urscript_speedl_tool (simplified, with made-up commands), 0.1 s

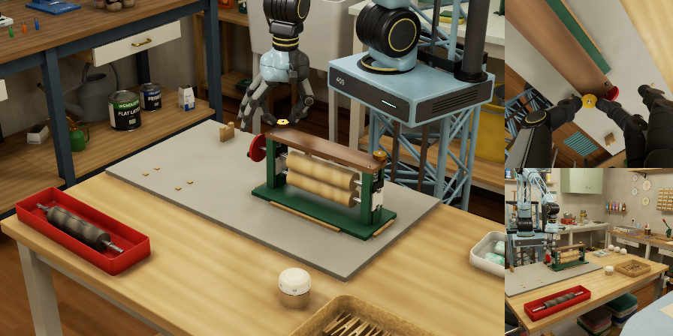R 54 741 1642, -4 100 0, -99 -4 -11, 21, tips 0 -24 175, 30 94 176, 0 21 178, -30 95 176. Base. Camera 936, -1 47 88, 100 2 0

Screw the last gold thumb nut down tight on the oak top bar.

speedl(in_tool([0.000, 0.000, 0.000, 0.00, 0.00, 0.00]), a=5)
rq_move(244)
set_thumb([0.000, 0.000, 0.000])
set_index([0.000, 0.000, 0.000])
set_middle([0.000, 0.000, 0.000])
set_ring([0.000, 0.000, 0.000])
set_base([0.000, 0.000, 0.00])
